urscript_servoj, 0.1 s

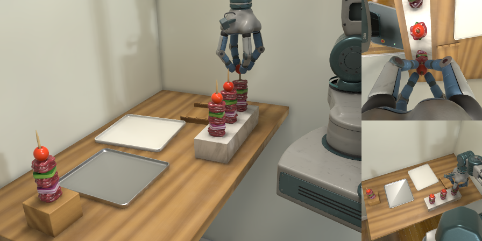R joints 57 -78 -5 113 0 72 52, 427 -33 193, 0 0 -100, 85 -52 0, 28, tips 0 -23 157, 24 0 157, 0 23 157, -23 0 157. Torso joints 510. Base. Camera -252 828 507, 68 -62 -40, -69 -72 -5
servoj([0.9949, -1.3651, -0.0905, 1.9715, 0.0077, 1.2601, 0.9137])
rq_move(211)
set_thumb([0.000, -0.023, 0.157])
set_index([0.024, 0.000, 0.157])
set_middle([0.000, 0.023, 0.157])
set_ring([-0.023, 0.000, 0.157])
set_torso([0.510])
set_base([0.000, 0.000, 0.0000])

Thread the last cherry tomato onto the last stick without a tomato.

servoj([0.9512, -1.3202, -0.1235, 1.8384, 0.0177, 1.4296, 0.9033])
rq_move(175)
set_thumb([0.000, -0.038, 0.157])
set_index([0.039, 0.000, 0.157])
set_middle([0.000, 0.038, 0.157])
set_ring([-0.038, 0.000, 0.157])
set_base([0.000, 0.000, -0.0005])
